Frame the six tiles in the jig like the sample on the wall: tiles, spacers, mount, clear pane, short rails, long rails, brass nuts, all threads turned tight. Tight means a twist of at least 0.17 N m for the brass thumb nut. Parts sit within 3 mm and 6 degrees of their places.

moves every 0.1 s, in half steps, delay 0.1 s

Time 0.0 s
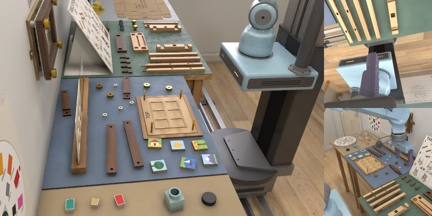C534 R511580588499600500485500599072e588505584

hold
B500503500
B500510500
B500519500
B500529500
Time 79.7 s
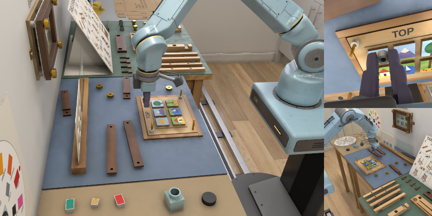C534 R498641453498600500485500599013e547541494

R600500481e536460492
R598500482
R596502481
R586506483
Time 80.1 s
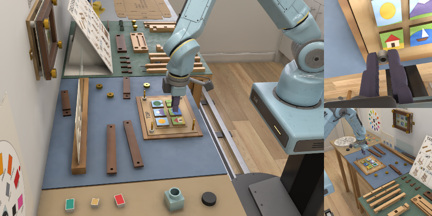C534 R520641448498600500485500599013e556531491

R556518488
R526526496
R506520500
hold
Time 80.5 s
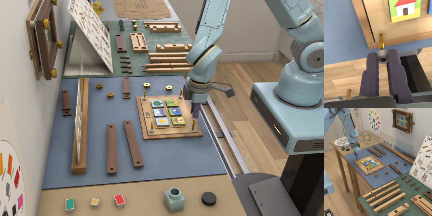C534 R532645446499600500485500599013e559528486

hold
hold
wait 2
R500504500
R500508500
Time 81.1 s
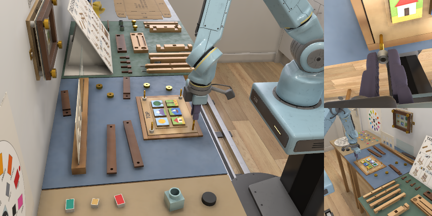C534 R532646446499600500485500599013e558529486

R500512500
R500512500
R500510500
R500510500501500502500
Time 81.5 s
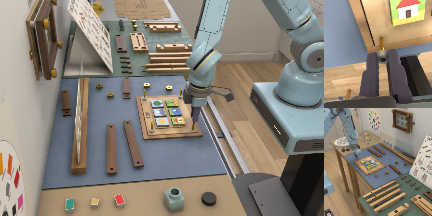C534 R532648446499600500485500599013e557530485

R500512500
R500512500
R500510500
R500510500
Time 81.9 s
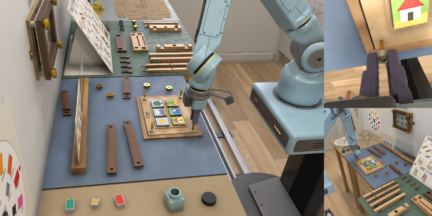C534 R532650446498600500484499599013e556531483

hold
R500500500
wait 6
R499498498
hold
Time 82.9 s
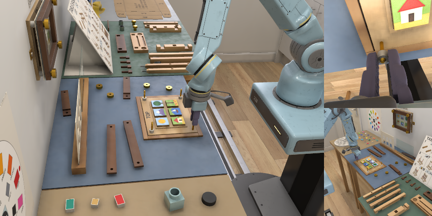C534 R532651446498600500485499599013e556531482

hold
hold
R498504501
R500506500
hold
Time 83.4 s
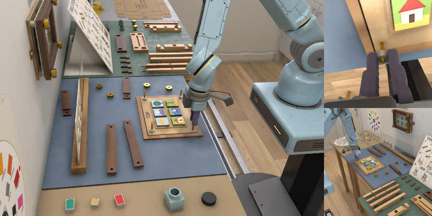C534 R532651445498600500485499599013e555531482

hold
R500504500498500501500
R500502500
R502502499
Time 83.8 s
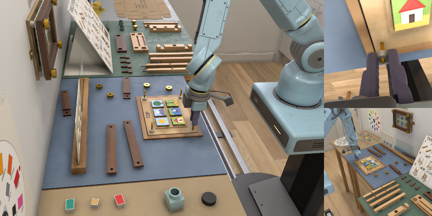C534 R532651445497600500485500599013e556531482

hold
hold
hold
R501500502
R499500503
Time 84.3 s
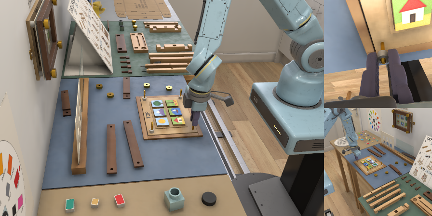C534 R532651445497600500485500599013e556531482

R498500501
R497500499
R499500498
R499500498
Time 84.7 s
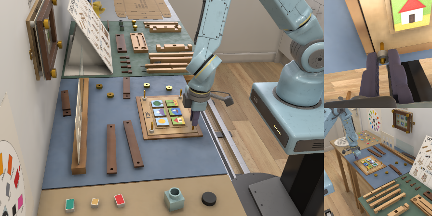C534 R532651445497600500485500599013e555531482

R501500497
hold
R502500499
hold
R501500502
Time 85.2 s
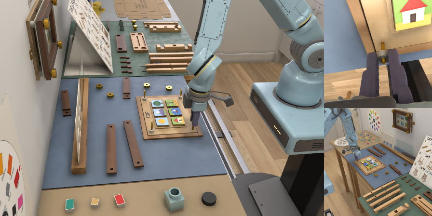C534 R532651445497600500485500599013e556531482

hold
R500502500
hold
hold
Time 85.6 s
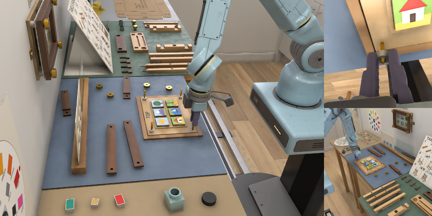C534 R532652445497600500485500599013e556531482

hold
R498516501
R498530501
R498530501
R500520500500500500510
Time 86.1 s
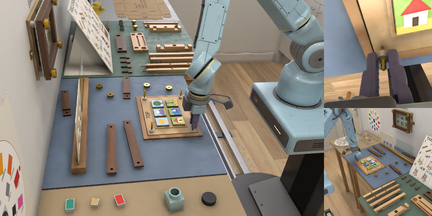C534 R532654445498600500484500599013e554534480

R500510500500500500506
hold
R500500500
hold
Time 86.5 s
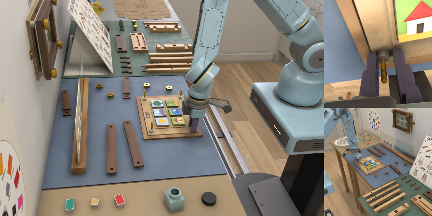C534 R532658445498600500484500599019e552535479

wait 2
R500496500
R500482500e499482498
R500466500e499466498
R500454500e502456499
